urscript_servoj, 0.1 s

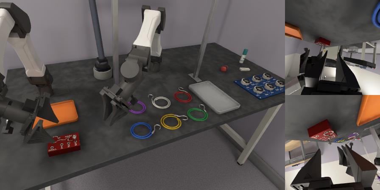R joints -22 18 103 68 35 -92, 389 -308 74, 21 80 -57, -93 34 14, 75. L joints 43 34 85 13 64 -16, 421 -127 73, 19 -78 -60, 95 29 -7, 30. Camera 891 -290 556, -68 43 -59, 49 87 7
servoj([-0.3779, 0.3165, 1.8014, 1.1951, 0.6135, -1.6109]) # right
rq_move(0) # right
servoj([0.7555, 0.5902, 1.4791, 0.2327, 1.1212, -0.2783]) # left
rq_move(152) # left

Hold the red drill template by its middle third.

servoj([-0.3541, 0.3378, 1.7761, 1.2083, 0.6410, -1.6992]) # right
servoj([0.7835, 0.6329, 1.4290, 0.2340, 1.1062, -0.3584]) # left
